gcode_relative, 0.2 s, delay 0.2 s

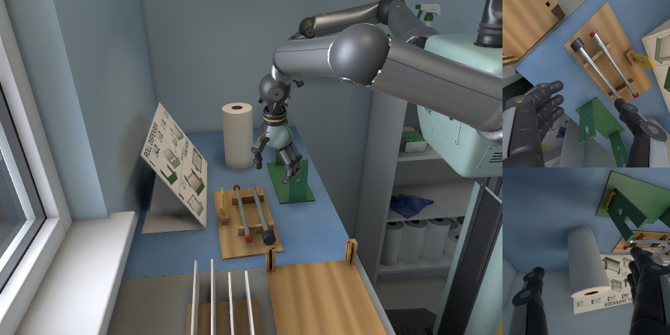R 496 -573 224, 46 31 -83, -39 91 13, 126, tips 0 -75 145, 23 74 147, 0 74 147, -23 74 147. L 516 -79 209, -1 -7 -100, 80 -60 3, 79, tips 0 54 146, 23 -43 147, 0 -43 147, -23 -43 147. Base. Camera 592 852 732, -1 -88 -48, -100 3 -3

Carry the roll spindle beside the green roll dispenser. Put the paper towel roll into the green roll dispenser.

T1 G91 G1 X9.6 Y-4.1 Z-22.7 A3.0 B-9.3 C3.3 S126.1
T2 G91 G1 X9.5 Y-7.9 Z-29.6 A-0.5 B0.6 C11.6 S48.2
T2 M100 (thumb) 0.0 -4.9 -0.5
T2 M100 (index) 0.0 5.9 0.0
T2 M100 (middle) 0.0 5.9 0.0
T2 M100 (ring) 0.0 5.9 0.0
